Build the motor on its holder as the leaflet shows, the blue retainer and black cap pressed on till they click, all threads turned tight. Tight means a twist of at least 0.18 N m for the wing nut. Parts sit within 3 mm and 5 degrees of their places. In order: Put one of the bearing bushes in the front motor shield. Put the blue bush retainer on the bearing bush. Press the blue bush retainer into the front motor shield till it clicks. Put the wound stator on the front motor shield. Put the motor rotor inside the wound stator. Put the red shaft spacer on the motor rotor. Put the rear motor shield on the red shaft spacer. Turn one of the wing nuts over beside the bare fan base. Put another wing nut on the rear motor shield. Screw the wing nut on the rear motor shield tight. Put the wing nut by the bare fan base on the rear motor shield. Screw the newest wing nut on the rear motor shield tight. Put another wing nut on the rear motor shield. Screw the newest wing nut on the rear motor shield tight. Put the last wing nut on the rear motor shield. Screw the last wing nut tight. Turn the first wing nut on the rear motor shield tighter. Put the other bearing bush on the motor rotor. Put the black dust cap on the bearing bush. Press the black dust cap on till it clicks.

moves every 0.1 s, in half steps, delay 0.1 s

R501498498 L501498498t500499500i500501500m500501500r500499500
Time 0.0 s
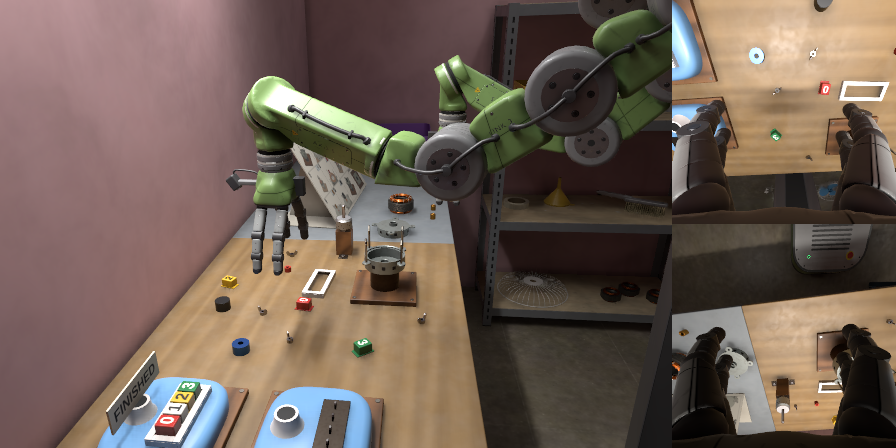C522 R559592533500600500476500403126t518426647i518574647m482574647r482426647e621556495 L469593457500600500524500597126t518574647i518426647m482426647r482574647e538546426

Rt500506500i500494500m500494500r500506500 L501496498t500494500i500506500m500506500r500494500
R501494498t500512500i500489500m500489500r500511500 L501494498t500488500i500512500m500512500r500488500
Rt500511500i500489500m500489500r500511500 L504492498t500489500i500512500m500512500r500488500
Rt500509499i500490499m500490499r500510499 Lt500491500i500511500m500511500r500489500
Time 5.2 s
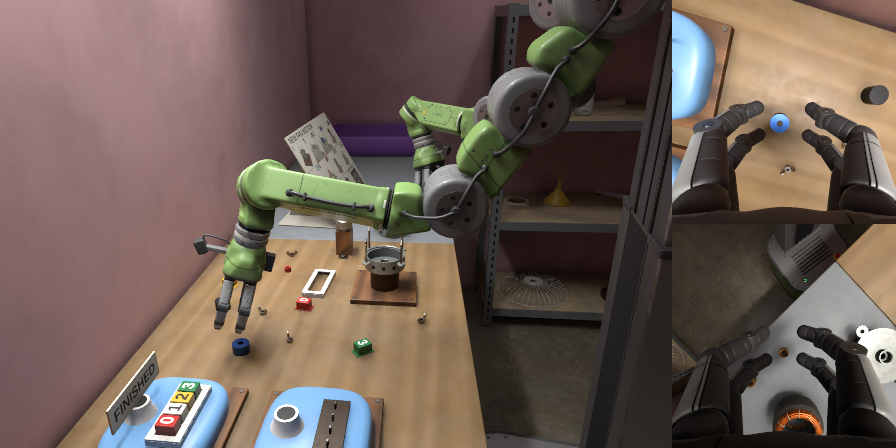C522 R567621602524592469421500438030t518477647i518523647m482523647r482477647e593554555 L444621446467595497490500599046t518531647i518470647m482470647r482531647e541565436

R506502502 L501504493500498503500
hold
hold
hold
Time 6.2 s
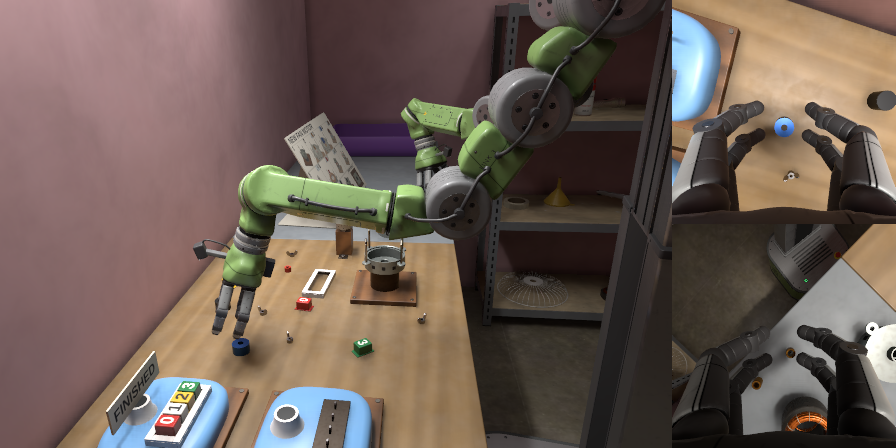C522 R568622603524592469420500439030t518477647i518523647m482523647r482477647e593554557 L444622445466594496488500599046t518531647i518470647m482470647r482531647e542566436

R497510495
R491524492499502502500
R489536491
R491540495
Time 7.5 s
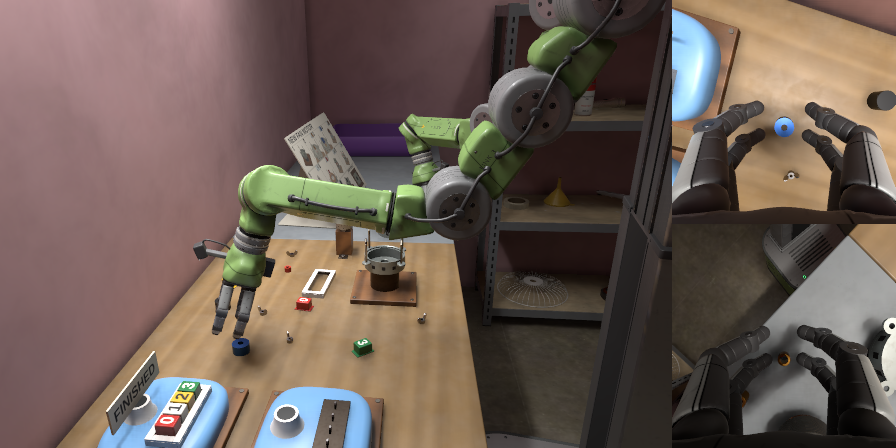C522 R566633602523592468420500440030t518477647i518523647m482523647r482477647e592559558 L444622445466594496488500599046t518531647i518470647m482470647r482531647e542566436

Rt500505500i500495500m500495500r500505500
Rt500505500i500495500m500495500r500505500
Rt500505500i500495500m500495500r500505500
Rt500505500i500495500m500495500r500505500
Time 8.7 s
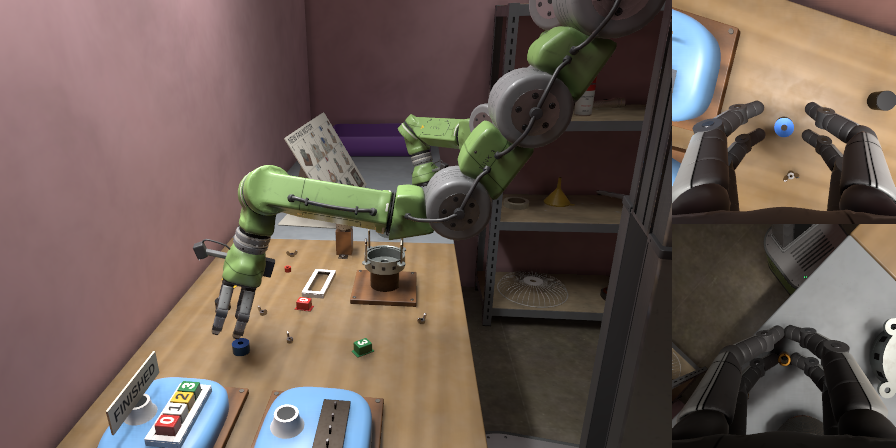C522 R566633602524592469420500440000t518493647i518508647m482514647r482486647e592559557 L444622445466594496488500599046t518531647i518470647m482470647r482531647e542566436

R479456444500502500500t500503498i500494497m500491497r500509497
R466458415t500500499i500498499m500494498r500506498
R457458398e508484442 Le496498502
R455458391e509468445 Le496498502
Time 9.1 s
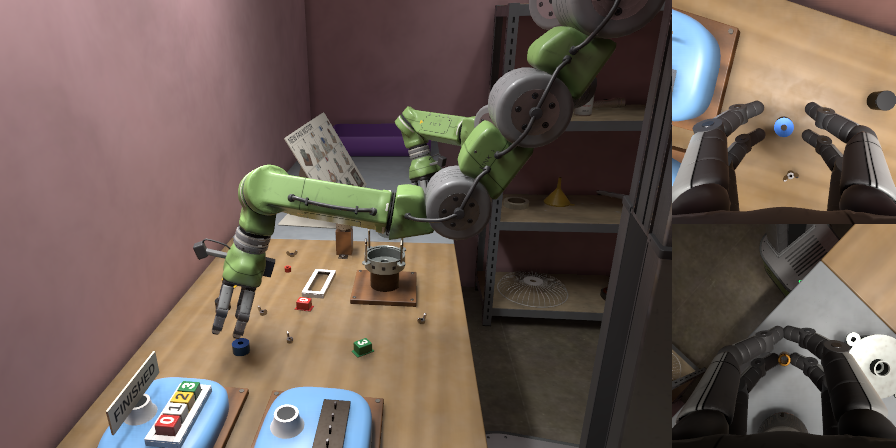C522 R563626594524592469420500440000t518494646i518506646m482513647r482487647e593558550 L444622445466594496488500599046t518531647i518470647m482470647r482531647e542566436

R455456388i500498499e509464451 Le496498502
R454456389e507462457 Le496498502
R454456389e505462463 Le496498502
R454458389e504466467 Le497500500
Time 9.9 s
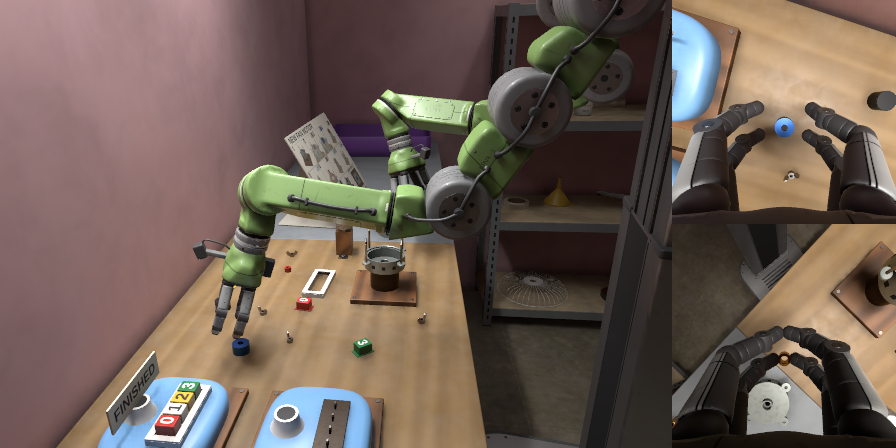C522 R542608546524592470420501440000t518493646i518506646m482513647r482487647e597547532 L444622445466594496488500599046t518531647i518470647m482470647r482531647e542566436

R454456389t500502499e480494484
R454458389e473494483
R452458388e466490482
R454466389e461492481
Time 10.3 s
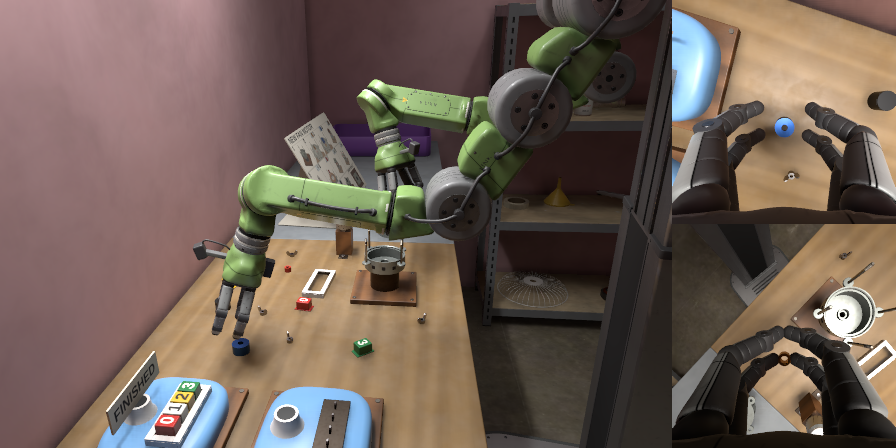C522 R532599524524592470420501440000t518494646i518507646m482513647r482487647e593545528 L444622445466594496488500599046t518531647i518470647m482470647r482531647e542566436

R457486400e462502480 Le497500500
R464508414e464516481 Le497498500
R474530437e473528486 Le497494500
R485548459e483536489 Le498496499
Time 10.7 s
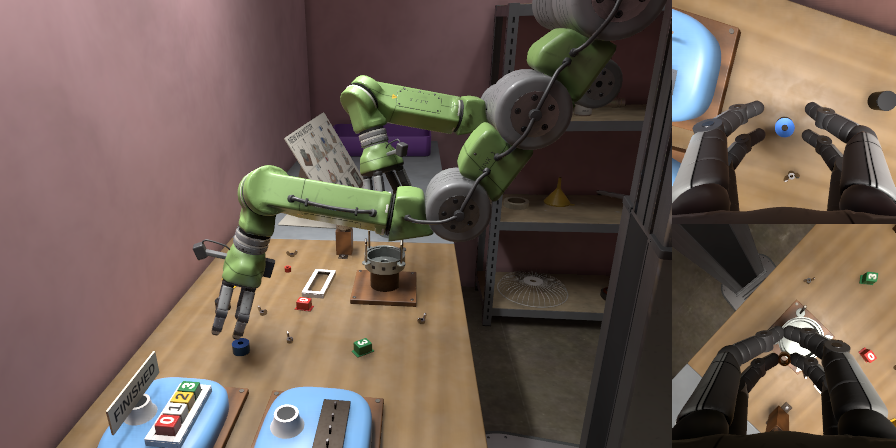C522 R523596503524592469420501440000t518494646i518507646m482513647r482487647e585545524 L444622445466594496488500599046t518531647i518470647m482470647r482531647e542566436

R491558477e492536494 Le497496500
R496560486
R499554494
R501546498
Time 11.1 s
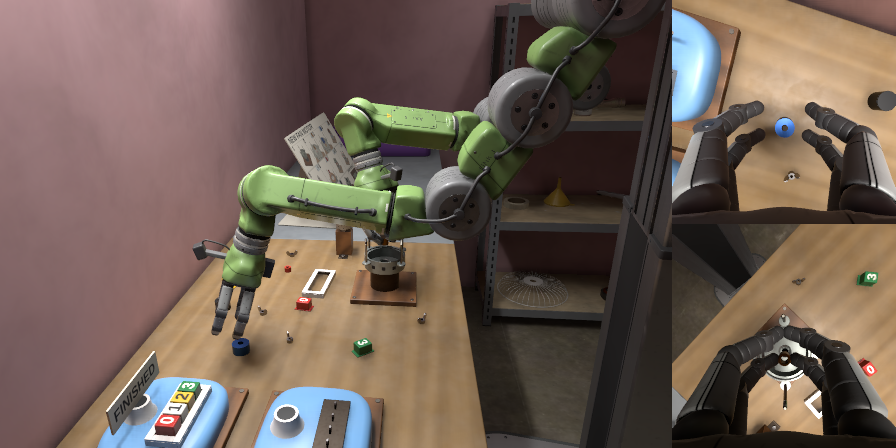C522 R521607497524592469420501440000t518494646i518507646m482513647r482487647e583552522 L444622445466594496488500599046t518531647i518470647m482470647r482531647e542566436

R502526501
hold
hold
hold
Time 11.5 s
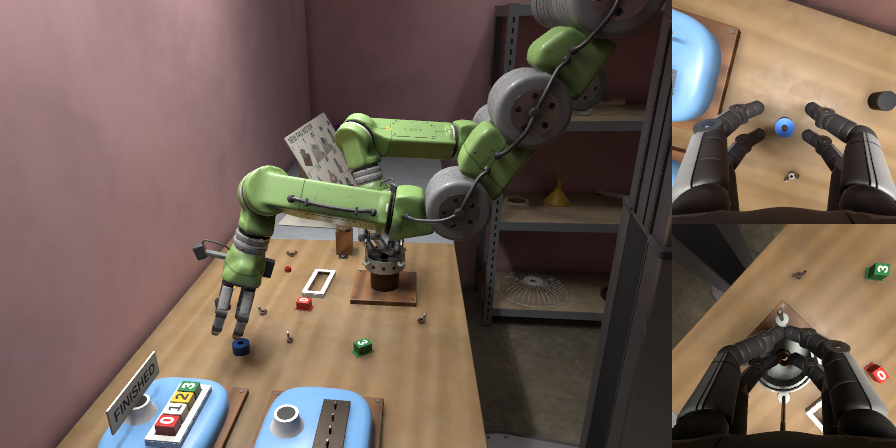C522 R521613496524592469420500440000t518494646i518507646m482513647r482487647e583555522 L444622445466594496488500599046t518531647i518470647m482470647r482531647e542566436

hold
R502500501
R502500504
hold
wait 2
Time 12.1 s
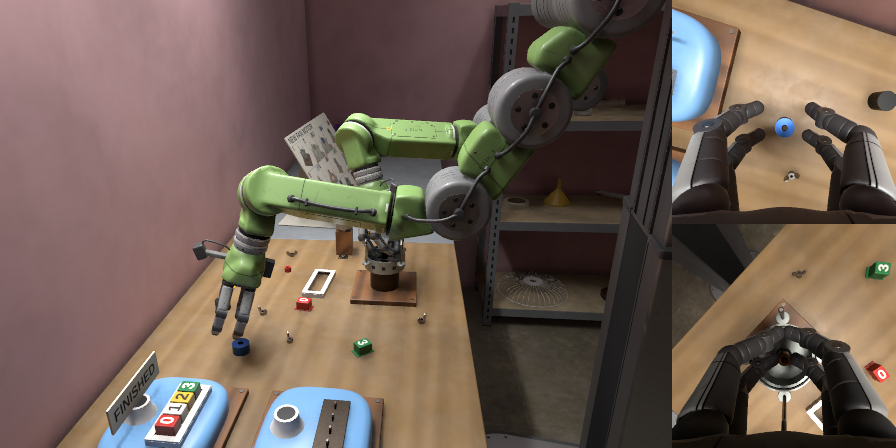C522 R520613497524592469420500440000t518494646i518507646m482513647r482487647e583555522 L444622445466594496488500599046t518531647i518470647m482470647r482531647e542566436

R504504501
R504510501500500503500
R504512501
R503510500
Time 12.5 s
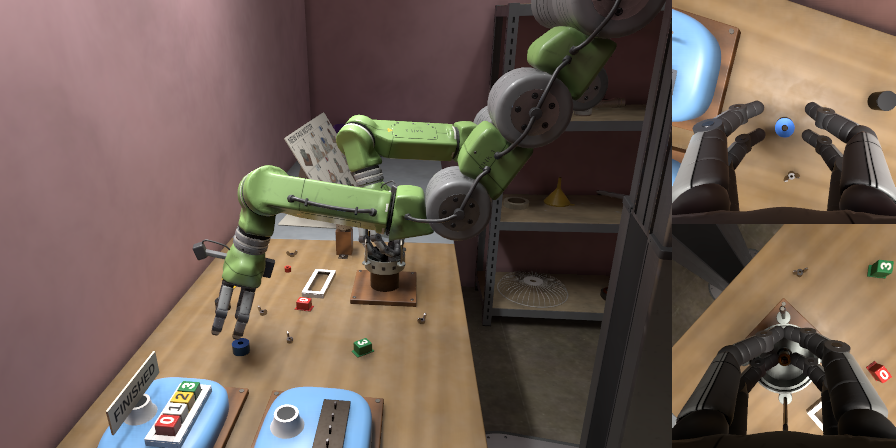C522 R521615497523592469420500440000t518494646i518507646m482513647r482487647e583556522 L444622445466594496488500599046t518531647i518470647m482470647r482531647e542566436

R503506500
hold
R502500501
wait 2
R503498500t500499500i500500499m500496498r500504498
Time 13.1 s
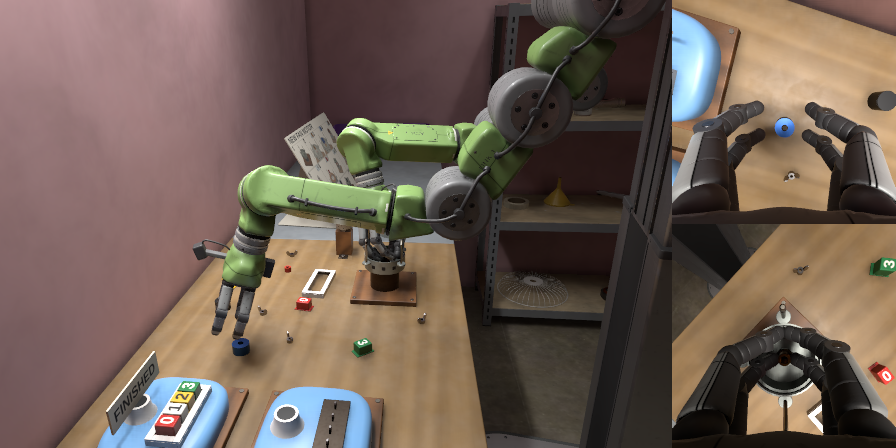C522 R521616497523592469420500440000t518494646i518507646m482513647r482487647e584556522 L444622445466594496488500599046t518531647i518470647m482470647r482531647e542566436

R503496500501500498500t500493500i500506500m500500499r500499499
Rt500489501i500510501m500503500r500496500
Rm500504500r500496500
Ri500506501
Rt500496500
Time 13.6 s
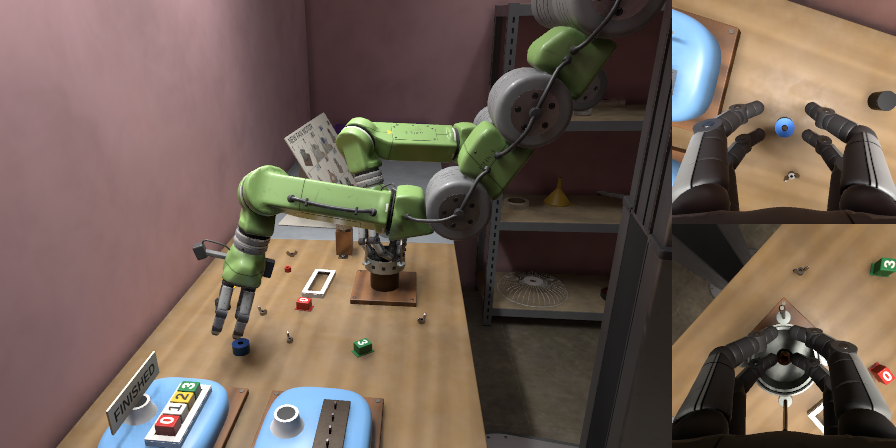C522 R521616497524592469420500440013t518485646i518514646m482516647r482484647e583556522 L444622445466594496488500599046t518531647i518470647m482470647r482531647e542566436

Ri500503500
Ri500503500
Rt500498501
hold
R503496500i500502501 L503502500
R503478500499500502500 L502520501
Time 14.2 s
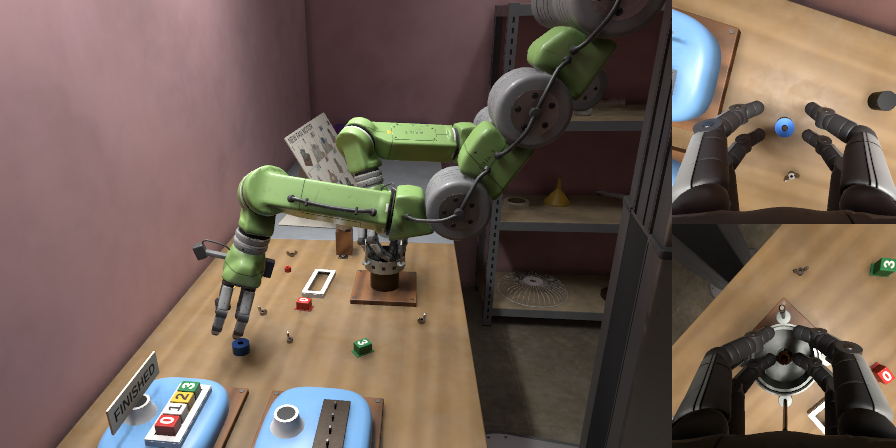C522 R521616497524592469420501440020t518482646i518518646m482518647r482482647e583556522 L444622445466594496488500599046t518531647i518470647m482470647r482531647e542566436

R503454503i500499500 L503540503498500499500
R503430513t500501500 L503550503
R505418525502500501500t500498500i500502500m500503500r500497500 L505546504
R512424549503498503500t500493500i500508500m500508500r500492500 L503528503
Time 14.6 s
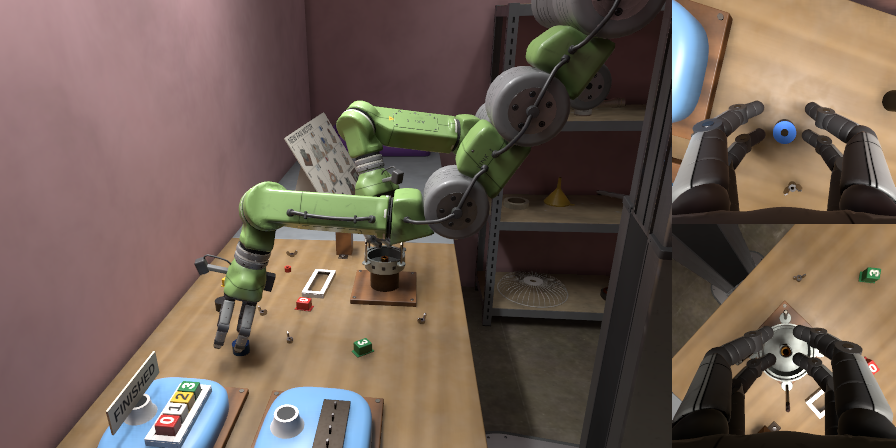C522 R521605498523592469420499440021t518481647i518518647m482518647r482482647e584553522 L444630445467594496488500599046t518531647i518470647m482470647r482531647e541565436

R517440574506494502500t500487500i500514500m500514500r500486500
R521470600507492504500t500484500i500517500m500517500r500483500
R524498616509492505500t500482500i500518500m500518500r500482500e521472522 Le497500500
R526518622511492506500t500482500i500519500m500519500r500481500e521486522
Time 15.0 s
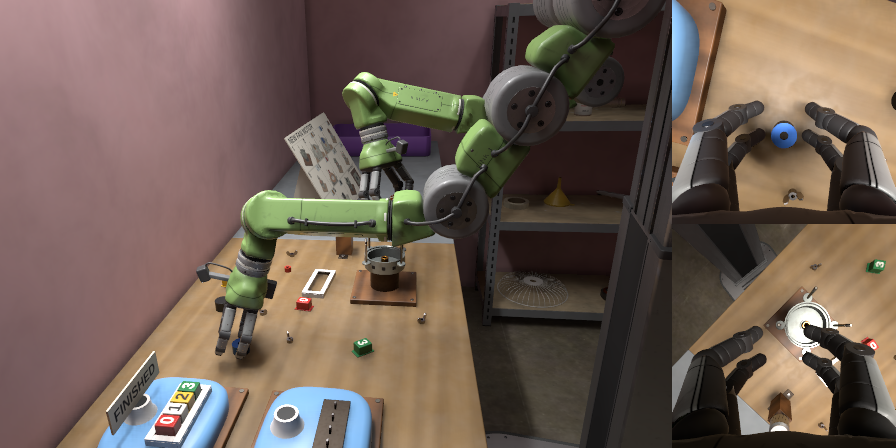C522 R524595515520594473422499437050t518466647i518533647m482533647r482467647e587545525 L444633446467594496488500599046t518531647i518470647m482470647r482531647e541565436

R525524624511492506500t500482500i500519500m500519500r500481500e518496522
R526526622511492506500t500486499i500515499m500515499r500485499e512504523
R526528622509492508500e508506522
R526528622509492508500e504504524
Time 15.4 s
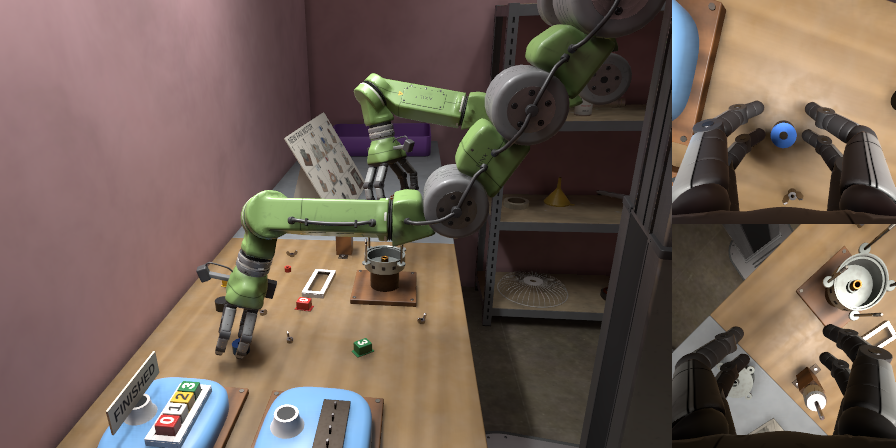C522 R529600541517596480425499433092t518446647i518553647m482553647r482447647e591544530 L444633446466594496488500599046t518531647i518470647m482470647r482531647e541565436

R526528622511492506500t500499500i500502500m500502500r500498500
R525526621511492506500
R525526621509494508500
R526526622511494509500
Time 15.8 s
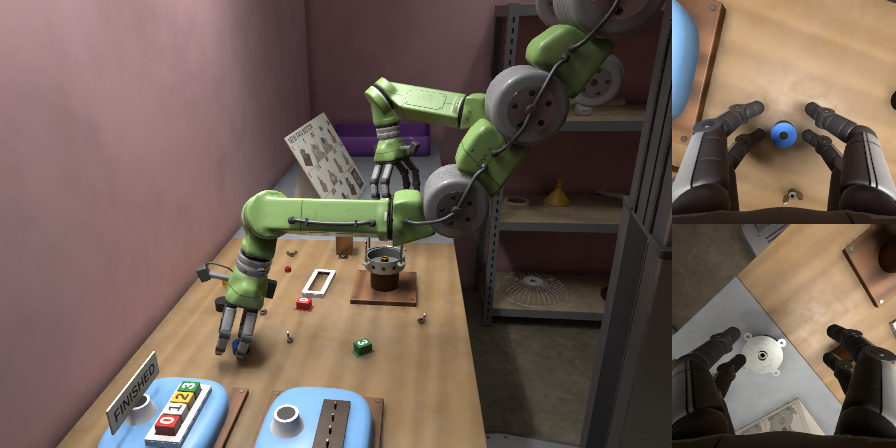C522 R533605563514598485429499430097t518444646i518556646m482556646r482444646e592545535 L444633446466594496488500599046t518531647i518470647m482470647r482531647e541565436

R526528622511492509500
R526526622511492509500
R524526623509492508500
R524526623509492508500e486498555
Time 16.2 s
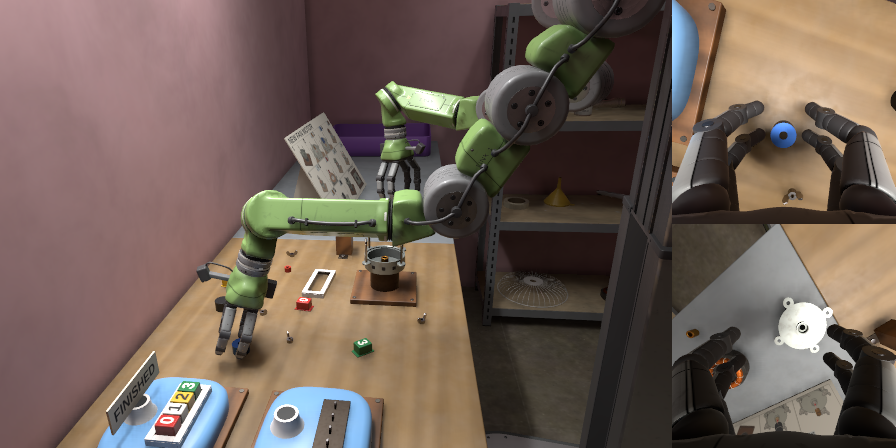C522 R538612591508599492433499426097t518444646i518556646m482556646r482444646e591547543 L444633446466594496488500599046t518531647i518470647m482470647r482531647e541565436

R525526621511492509500e487494560
R524524616511494509500
R522522606509494508500
R518516582508496506500
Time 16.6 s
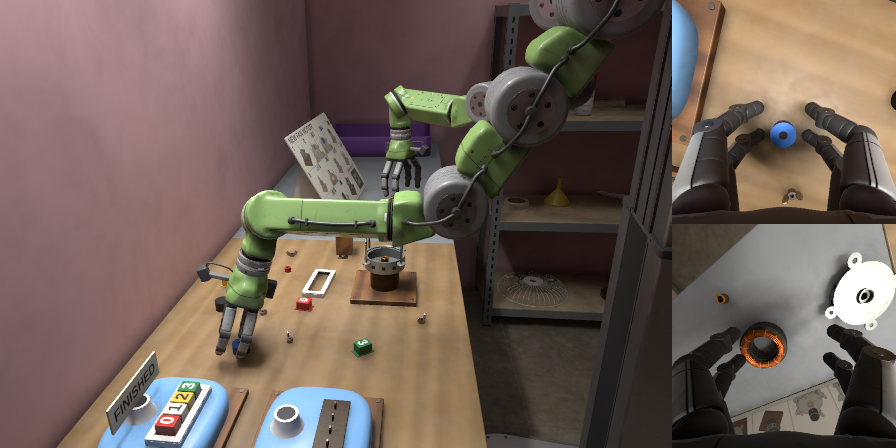C522 R542617616503600497436499423097t518444646i518556646m482556647r482444646e588546555 L444633446466594496488500599046t518531647i518470647m482470647r482531647e541566436

R514510555506496505500
R507504526
R504500508
hold
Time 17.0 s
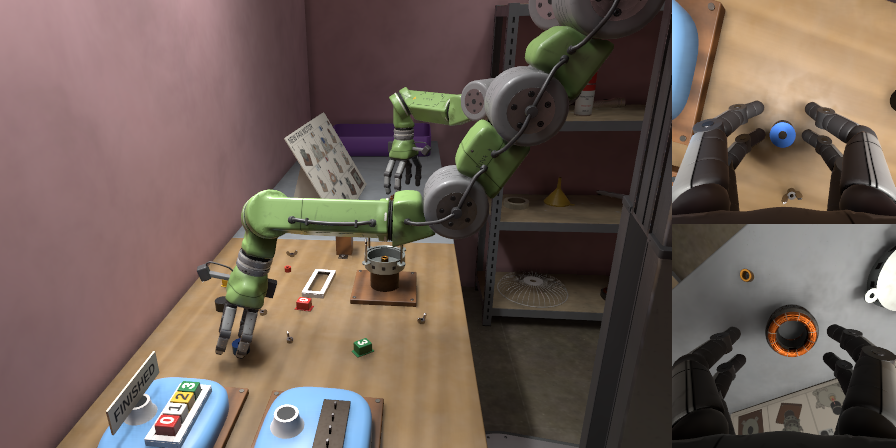C522 R544620626500600499438500421097t518444646i518556646m482556647r482444646e587546563 L444633446466594496488500599046t518531647i518470647m482470647r482531647e541566436

hold
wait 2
R500498497
hold
R501498496
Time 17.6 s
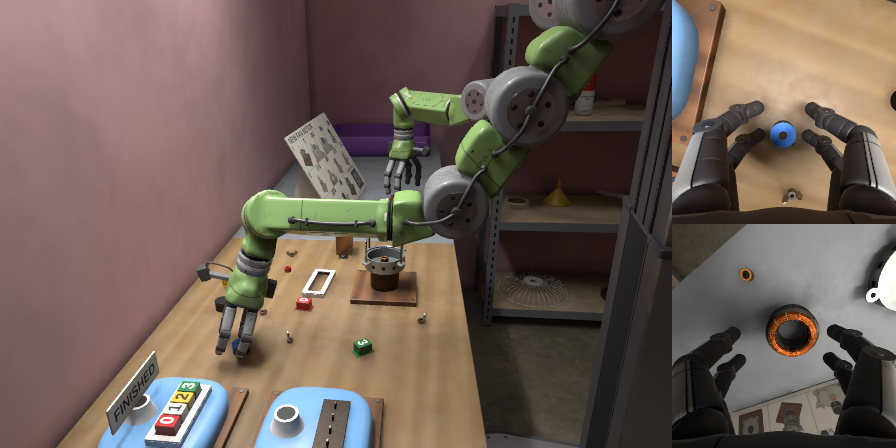C522 R544620626500600500438500421097t518444646i518556646m482556647r482444646e587546563 L444633446466594496488500599046t518531647i518470647m482470647r482531647e541566436

hold
hold
hold
Lt500494500i500506500m500506500r500494500
L501500498502500501500t500489500i500512500m500512500r500488500
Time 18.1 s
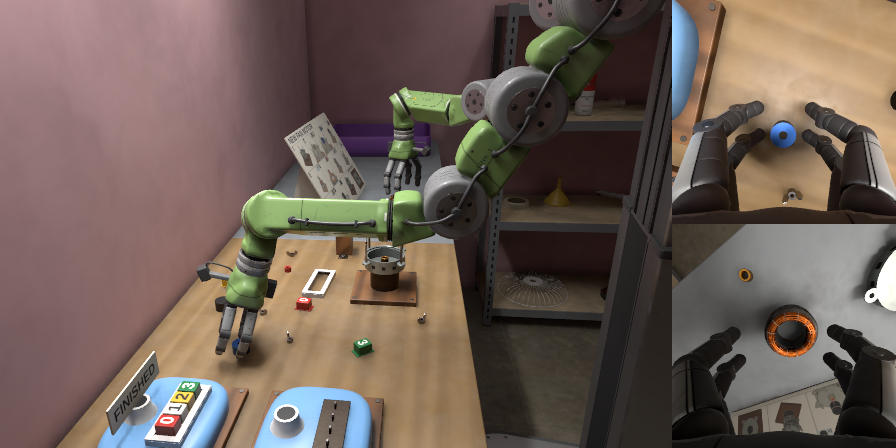C522 R544620626500600500438500421097t518444646i518556646m482556647r482444646e587546562 L444633446466594496488500599045t518531647i518470647m482470647r482531647e541566436

Lt500488500i500513500m500513500r500487500
Lt500491500
Lt500498499i500505498m500505498r500495498
Lt500496497i500508496m500511495r500489495
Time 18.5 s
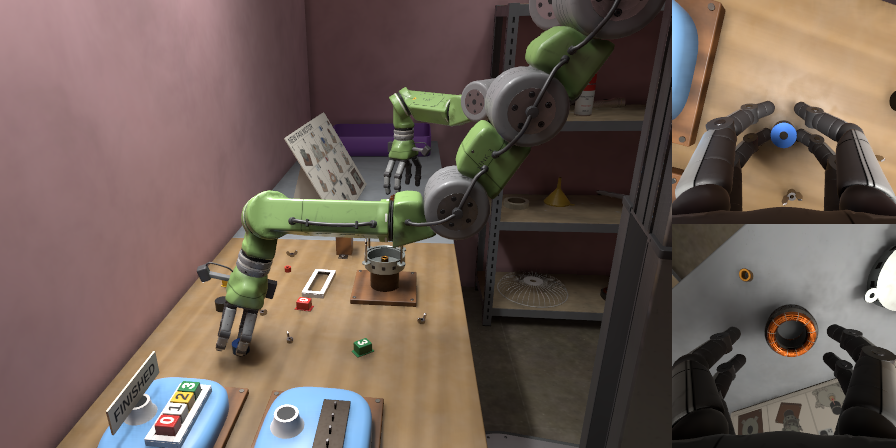C522 R544620626500600500438500421097t518444646i518556646m482556647r482444646e587546562 L444633446466594496488500599020t518518647i518482647m482478648r482522648e541566436

Lt500493496i500512494m500517493r500483493
hold
Lm500516494
Lt500499500i500502500
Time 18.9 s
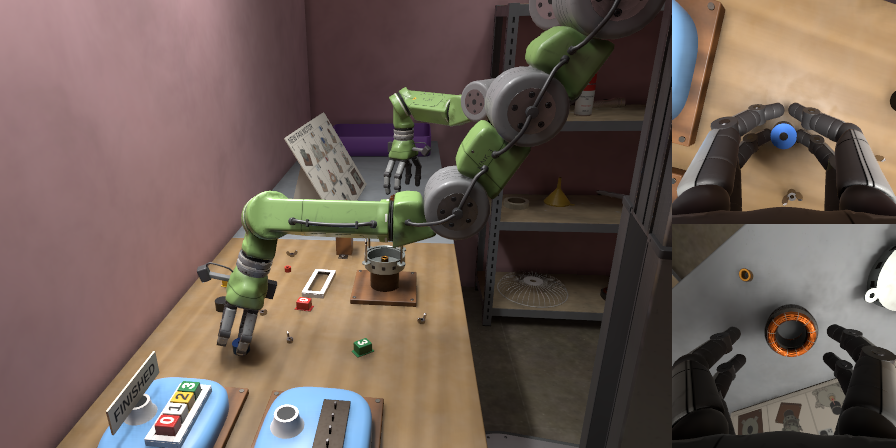C522 R544620626500600500438500421097t518444646i518556646m482556647r482444646e587546562 L444633446466594496488500599002t518511643i518493641m482479646r482521646e541566436

hold
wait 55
L503476500
L507454504500498500500
L520434511500496500500
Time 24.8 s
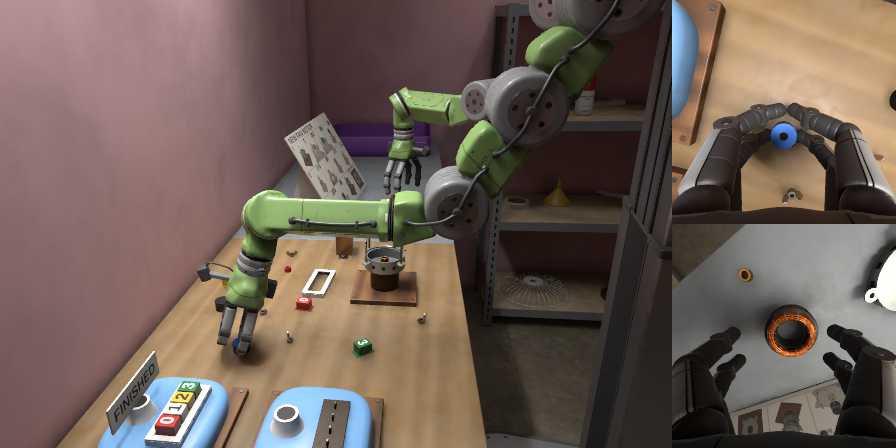C522 R544620626500600500438500421097t518444646i518556646m482556647r482444646e587546562 L444631446466594496488500599001t518511643i518494642m482479646r482521646e542566436

L538428523498492499500
L559430541498488499500
L579442555500484500500
L590452564500482500500
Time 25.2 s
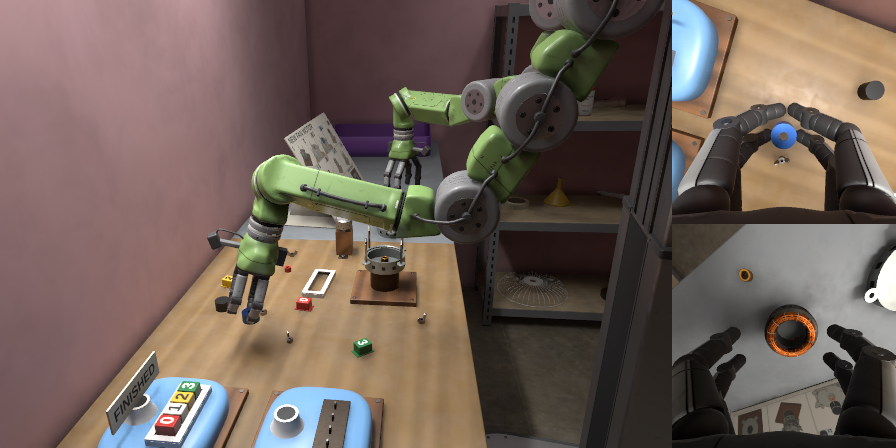C522 R544620626500600500438500421097t518444646i518556646m482556647r482444646e587546562 L449619450466594494484500599001t518511643i518494642m482479646r482521646e547569438

L592456565501480498500
L592456565500480497500
L592456565500480497500
L592456565500480497500
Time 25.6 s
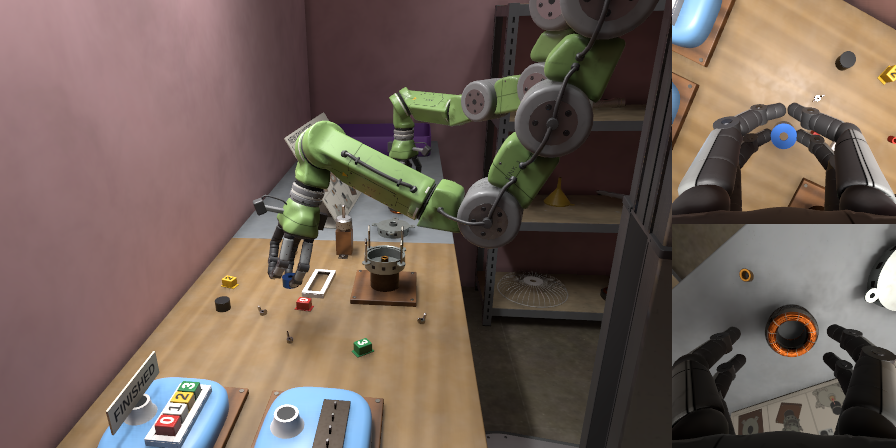C522 R544620626500600500438500421097t518444646i518556646m482556647r482444646e587546562 L467609463467594490472500596001t518511643i518494642m482479646r482521646e558572441

L593456563501480498500
L593456563501480498500
L590458564500480497500
L573468552500484497500
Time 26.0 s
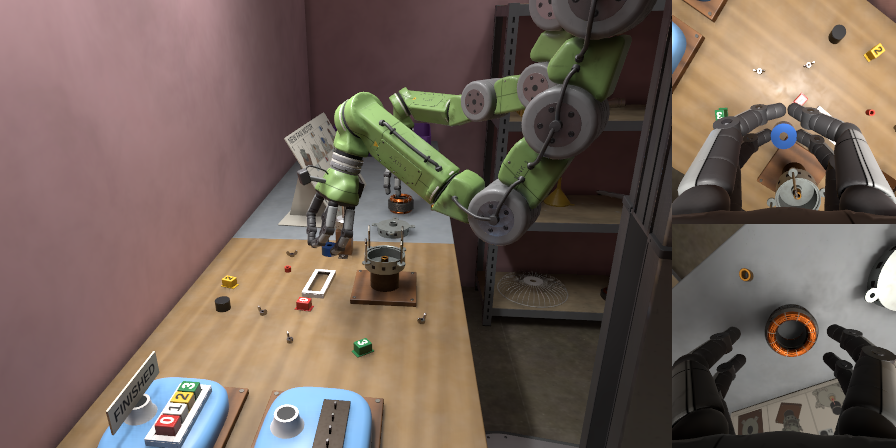C522 R544620626500600500438500421097t518444646i518556646m482556647r482444646e587546562 L488598478469594486457499590001t518511643i518494642m482479646r482521646e564573445

L557478541500488500500
L549482532498490499500
L549484532500490497500
L556496533501488498500
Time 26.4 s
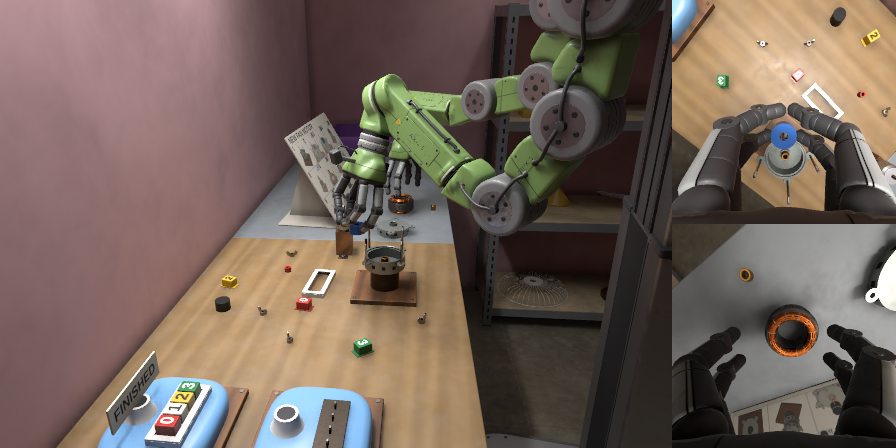C522 R544620626500600500438500421097t518444646i518556646m482556647r482444646e587546562 L501593488470594482448500586001t518511643i518494642m482479646r482521646e567570449

L559512538502488501500
L550532533500490500500e515498504
L534546525501494498500e513504500
L520556514501496498500
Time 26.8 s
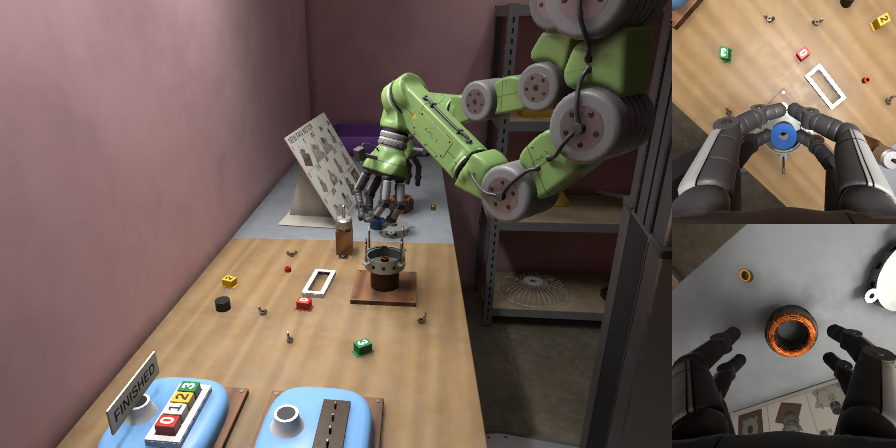C522 R544619626500600500438500421097t518444646i518556646m482556647r482444646e587546562 L513595495472594479442500581001t518511643i518494642m482479646r482521646e571566450

L512558505
L506552499
L504542498
L501524498
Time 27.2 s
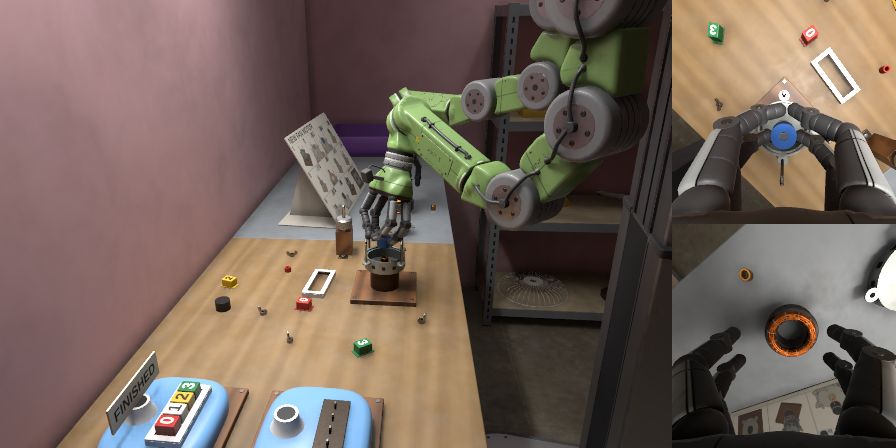C522 R544620626500600500438500421097t518444646i518556646m482556647r482444646e587546562 L515606498473594479440501580001t518511643i518494642m482479646r482521646e573570448

L501508498
hold
hold
hold
hold
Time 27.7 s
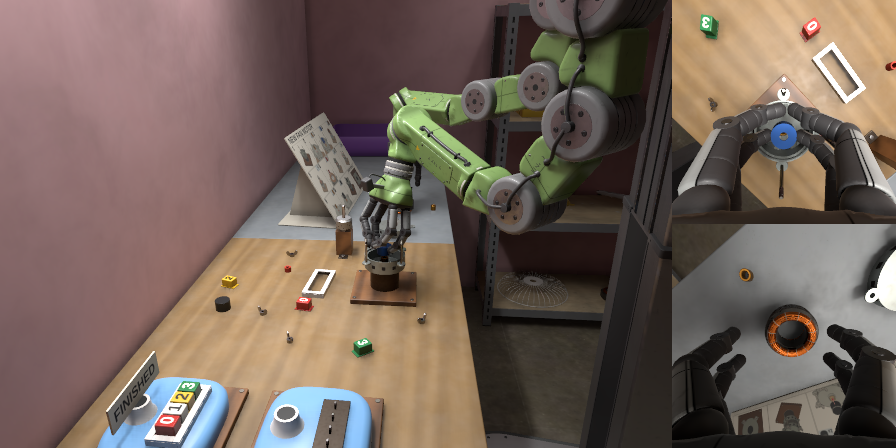C522 R544620626500600500438500421097t518444646i518556646m482556647r482444646e587546562 L515611498473594479440500580001t518511643i518494642m482479646r482521646e573571448

L501498496
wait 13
L501500496
L503506497
L503514497502500501500
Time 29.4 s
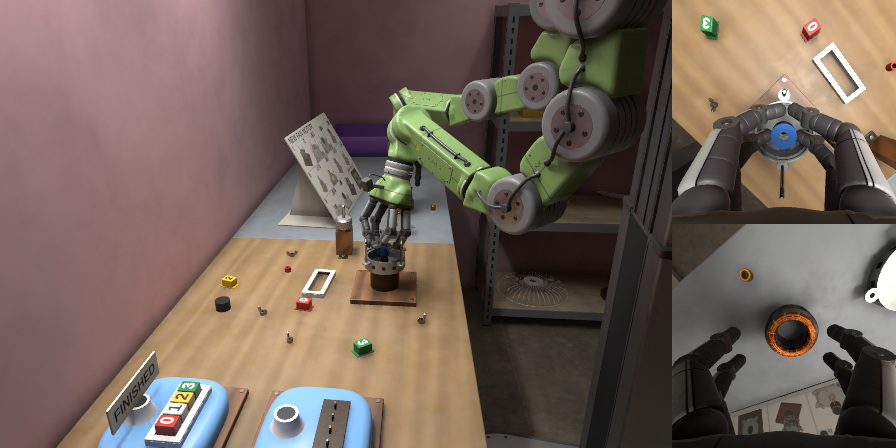C522 R544620626500600500438500421097t518444646i518556646m482556647r482444646e587546562 L515611497473594479440500580001t518511643i518494642m482479646r482521646e573571447

L501516498
L501516498
L503516497
L503516497
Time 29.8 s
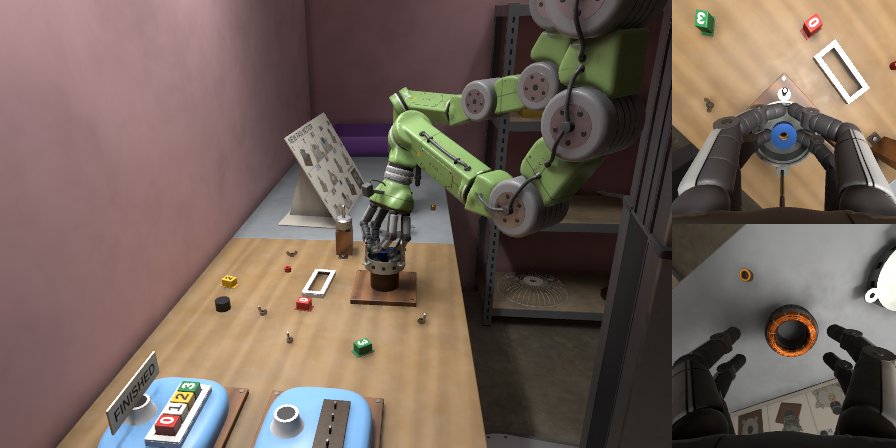C522 R544620626500600500438500421097t518444646i518556646m482556647r482444646e587546562 L515614497472594480440500580001t518511643i518494642m482479646r482521646e574572447

L501510498
hold
hold
hold
hold
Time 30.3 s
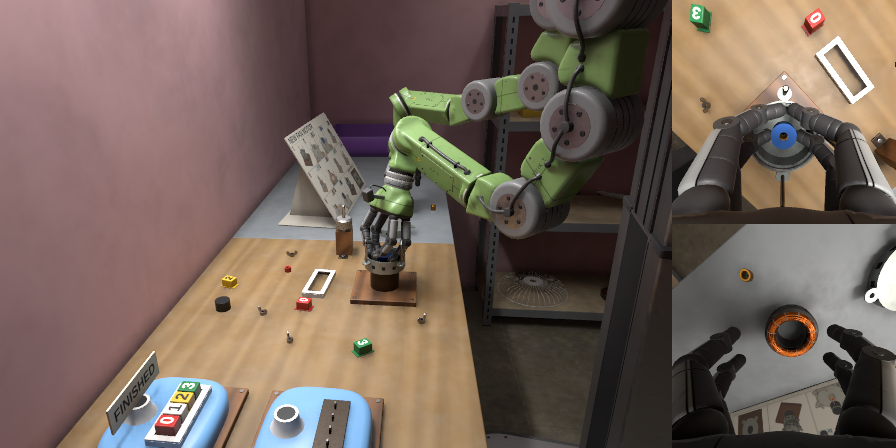C522 R544620626500600500438500421097t518444646i518556646m482556647r482444646e587546562 L515616497472594480440500580001t518511643i518494642m482479646r482521646e574572446

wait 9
Lt500502500i500497500m500514495r500486495
L501498496t500507502i500490503m500506498r500494498
L501498496498498499500t500512503i500483504m500498500r500502500
L501498498t500512503i500483504m500495500r500504500
L501498498500500500500t500511502m500495500r500504500
Lt500510502
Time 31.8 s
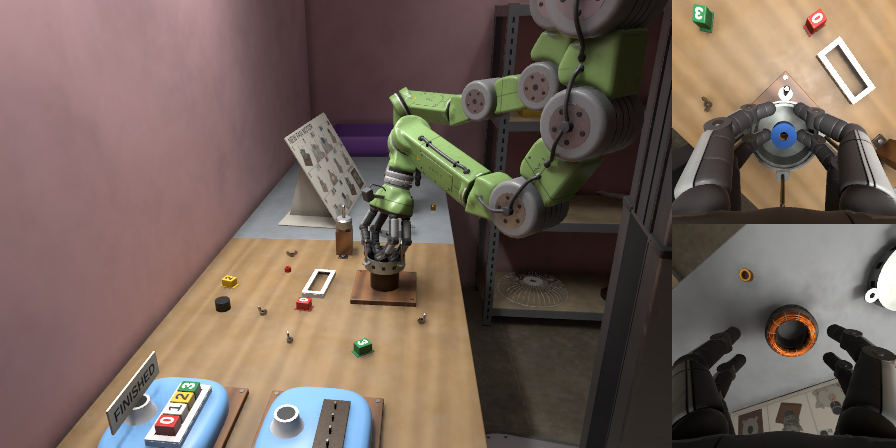C522 R544620626500600500438500421097t518444646i518556646m482556647r482444646e587546562 L516616497473594479440500580019t518517645i518483645m482478646r482523647e574572447

L500492497t500509502i500495501m500499500r500501500
L500482497i500495501
L501476498t500504501i500498501
L501476498t500498500
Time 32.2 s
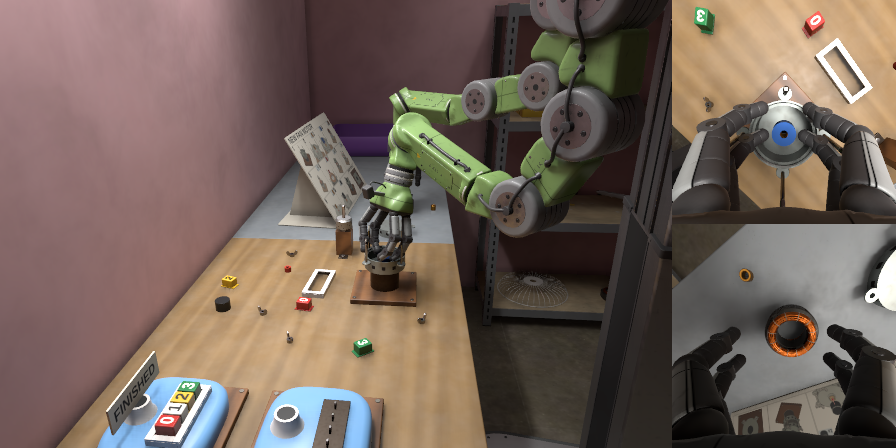C522 R544620626500600500438500421097t518444646i518556646m482556647r482444646e587546563 L516614497473594479440500580039t518529647i518474646m482474646r482526647e573572447

L503484497t500496500i500501500
hold
hold
L501500498i500501500
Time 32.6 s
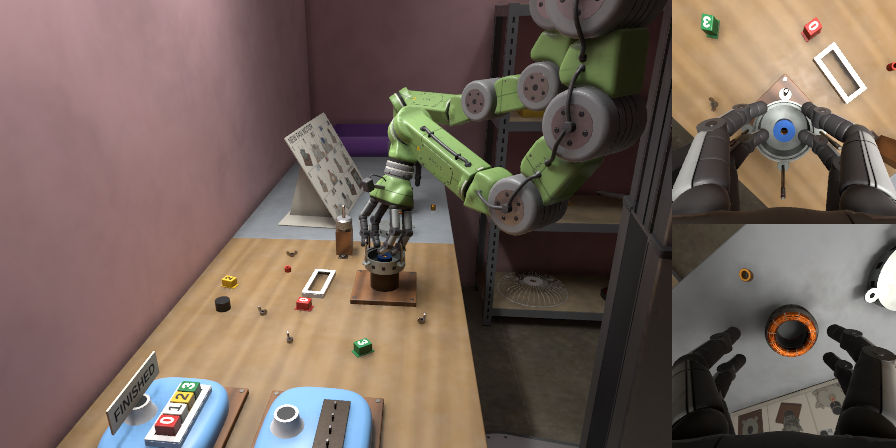C522 R544620626500600500438500421097t518444646i518556646m482556647r482444646e587546562 L516611497473594479440500580038t518527647i518473647m482474646r482526647e573571447

Lt500496500i500503500m500502500r500497500
Lt500494500i500505500m500505500r500495500
Lt500494500i500505500r500495500
Lt500494500i500505500m500505500r500495500
Lt500494500i500505500m500505500r500495500
